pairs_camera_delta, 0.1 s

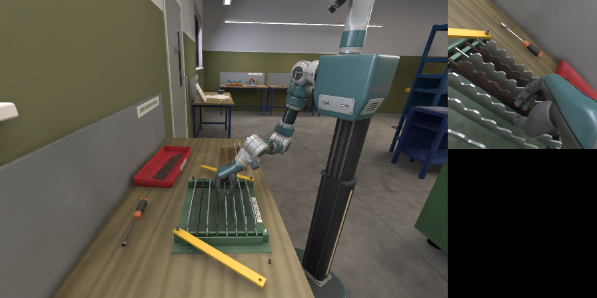R 5 173 822, -5 92 38, -100 -3 -6, 11, tips 15 34 124, 24 60 125, 6 61 125, -10 40 59, -22 41 54. Base. Camera 553, 2 -93 -38

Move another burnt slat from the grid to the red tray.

position x=-14 y=-19 z=-9 rotation rx=+0.5 ry=+0.4 rz=-0.9 grip=+1 thumb thumb_x=+0 thumb_y=-1 thumb_z=+0 index index_x=+0 index_y=+1 index_z=+0 middle middle_x=+0 middle_y=-1 middle_z=+0 ring ring_x=+0 ring_y=+0 ring_z=+3 little little_x=+1 little_y=-2 little_z=+4 | base forward=+0 left=+0 turn_left=+0.0
